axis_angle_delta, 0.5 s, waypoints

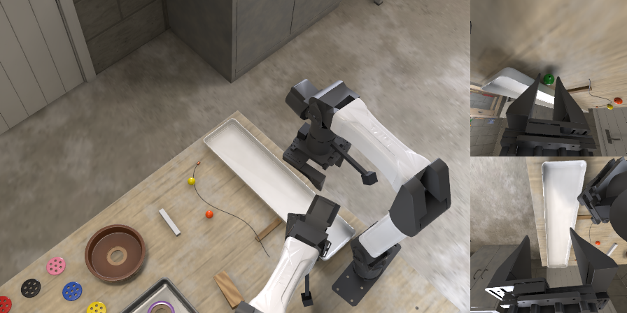R 240 -346 171, 2 0 -100, -6 100 0, 75. L 201 -212 15, 28 -35 -89, 82 58 4, 30. Camera 5 257 1281, 33 -39 -86, -75 -66 1

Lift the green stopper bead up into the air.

left position: 0.3 -0.3 0.0; rotation: -0.95 -0.32 0.03 0.5; gripper: 0.9
